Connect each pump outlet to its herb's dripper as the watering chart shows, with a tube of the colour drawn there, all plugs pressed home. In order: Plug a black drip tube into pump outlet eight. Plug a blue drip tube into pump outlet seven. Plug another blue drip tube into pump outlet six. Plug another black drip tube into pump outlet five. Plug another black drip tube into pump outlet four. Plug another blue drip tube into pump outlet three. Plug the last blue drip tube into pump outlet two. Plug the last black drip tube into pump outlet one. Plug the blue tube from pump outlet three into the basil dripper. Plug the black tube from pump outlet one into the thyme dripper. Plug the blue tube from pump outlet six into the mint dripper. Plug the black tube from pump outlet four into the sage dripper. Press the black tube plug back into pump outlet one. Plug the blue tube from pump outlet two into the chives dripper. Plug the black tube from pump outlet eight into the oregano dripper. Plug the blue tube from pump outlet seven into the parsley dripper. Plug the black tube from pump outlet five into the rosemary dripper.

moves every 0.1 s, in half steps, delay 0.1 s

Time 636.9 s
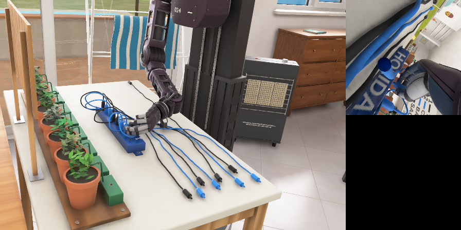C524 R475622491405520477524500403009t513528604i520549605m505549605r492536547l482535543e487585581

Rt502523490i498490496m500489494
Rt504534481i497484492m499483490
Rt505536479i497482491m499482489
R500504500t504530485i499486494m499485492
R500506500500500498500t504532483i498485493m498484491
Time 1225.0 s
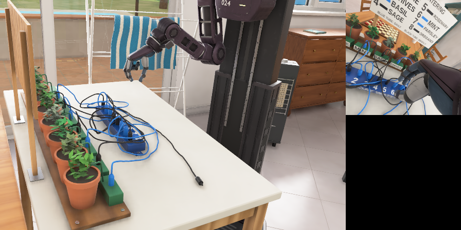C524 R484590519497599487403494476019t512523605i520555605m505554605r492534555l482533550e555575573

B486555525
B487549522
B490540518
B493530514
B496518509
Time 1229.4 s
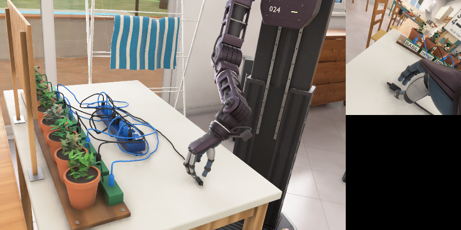C524 R530629443500598482405494469019t512523605i520555605m505554605r492534555l482533550e551566524

R502516502e496492490
Re498496494
hold
hold
Rt500505500i500496500m500496500
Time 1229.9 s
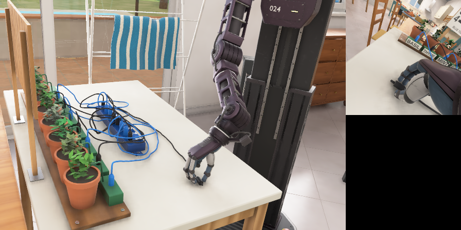C524 R530632443500598481405494469019t512524604i520555605m505554605r492534555l482533550e550564521

hold
Rt501503500i500498500m500499500
Rt501507498i500498499m500498499
Rt501512497i499496499m500495498r500501498l500500498
Rt502518494i499493498m500492497r500500497l501500498
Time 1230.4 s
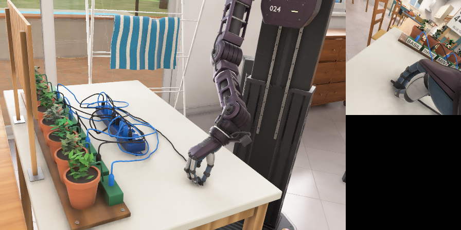C524 R530632443500598481405494469011t513527604i520551605m505551605r492534555l482533550e550564521

hold
Rt501515495i499493498r500500498l501501498
Rr500500498
R500496502r500500498l500500498e488500502
R498486504m499493497r500500498l500500498e480502508
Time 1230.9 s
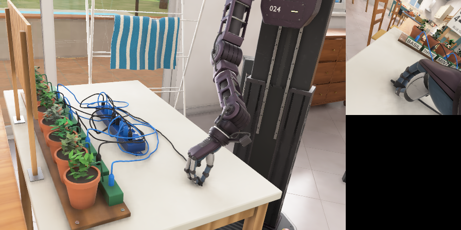C524 R530632443500598482405494469009t513529604i520550605m506550605r492534551l482534546e549564522

R498470504t501512496i499494498m499494498r500500498e478506516
R500458506t501509497i499495498m499495498r500500498l500500498e480508522
R502450506r500501498l500501498e480508522
R500448506t501511496m500494497
R500466504t501513496i499494498m500493497
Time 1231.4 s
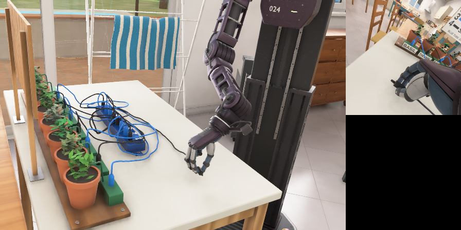C524 R530623444500598481405494469010t513528604i519550605m505550605r492534548l482534544e544565525

Rt501515495i499493498r500501499l500501499
R502498500t501512496i500494498m499494498
Rt500509497i500495498m499495498
Rr500501499
hold
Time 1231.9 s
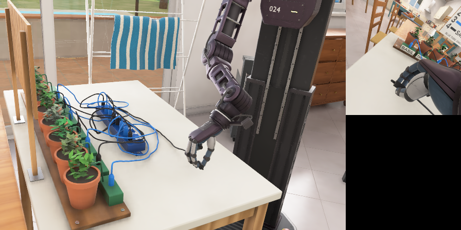C524 R530620445500598482405494469010t512528604i520550605m505550605r492535547l482535543e543565527

R500496504502496502500t501510497i499496499
R498490512502488502500
R494484522504480504500
R490478530506472504500
R488474534508466506500
